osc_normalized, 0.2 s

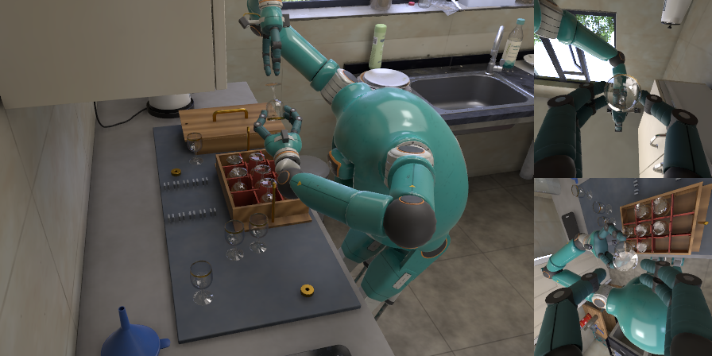R 354 -38 372, 4 51 -86, -7 -86 -51, 47, tips 0 -33 146, 12 32 147, -12 32 147. L 364 25 270, -7 -96 25, 100 -8 0, 39, tips 0 28 145, 12 -28 146, -12 -28 146. Base. Camera 658 1084 828, -21 -80 -57, -97 24 2

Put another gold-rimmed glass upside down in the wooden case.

[0.000, 0.000, 0.000, 0.000, 0.000, 0.000, 0.25, 0.000, 0.000, 0.000, 0.000, 0.000, 0.000, 0.000, 0.000, 0.000, -0.003, -0.004, -0.003, -0.006, -0.006, -0.010, 0.61, 0.000, 0.000, 0.000, 0.000, 0.000, 0.000, 0.000, 0.000, 0.000, 0.000, 0.000, 0.000]
